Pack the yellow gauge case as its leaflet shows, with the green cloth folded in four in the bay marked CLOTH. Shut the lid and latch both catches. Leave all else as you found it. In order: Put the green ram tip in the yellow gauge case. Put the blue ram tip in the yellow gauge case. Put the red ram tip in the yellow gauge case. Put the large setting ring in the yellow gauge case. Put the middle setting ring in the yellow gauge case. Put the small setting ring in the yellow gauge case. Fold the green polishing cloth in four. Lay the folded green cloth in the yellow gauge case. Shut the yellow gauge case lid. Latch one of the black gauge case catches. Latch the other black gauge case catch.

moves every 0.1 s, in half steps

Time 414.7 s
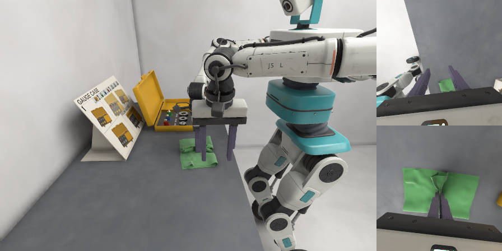C526 R507625442500600500493500600004e534528505 L519587374500599514400500500060e589515338

R502506500500500500490
hold
hold
hold
hold
R502476500
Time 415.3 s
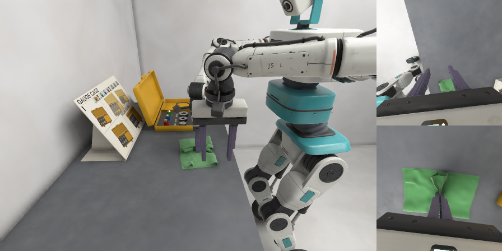C526 R507624442500600500493500600004e534528505 L519587374500599514400500500060e589515338

R502442500
R498416500
R500406502
R500404502
R500404500
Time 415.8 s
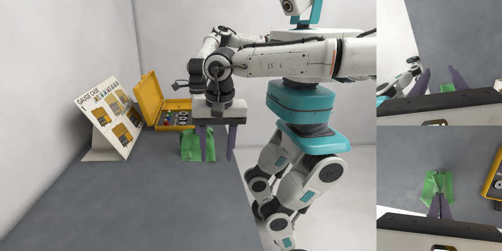C526 R507603442500600499493501600004e534515509 L519587374500599514400500500060e589515338

R500404500
R499406506e513448505
R496412528502502500500
R492422555
R486450591504506499500
